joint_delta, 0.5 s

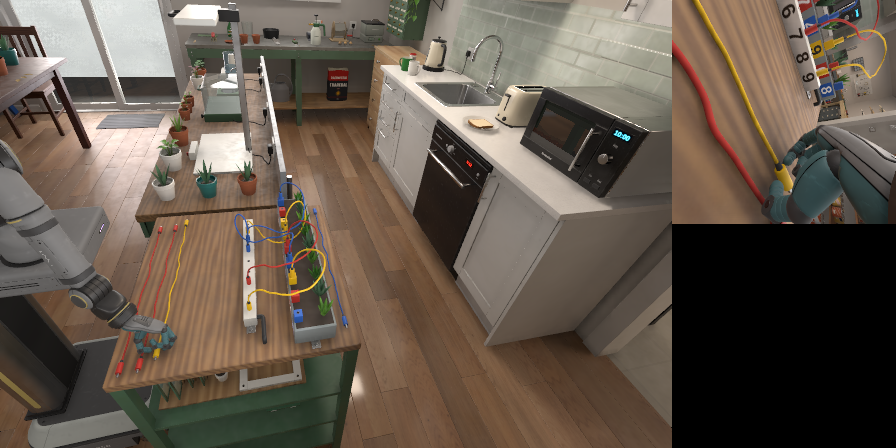R joints 52 40 5 121 -23 -25 -30, 382 -311 801, -2 -41 -91, 100 -5 0, 12, tips 14 22 91, 14 57 91, 5 36 62. Torso joints 563. Base. Camera 665 -833 1595, 22 75 -63, 97 -24 6

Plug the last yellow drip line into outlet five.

R500500500500500499500490t501505500i501490501m500501499 B500500500
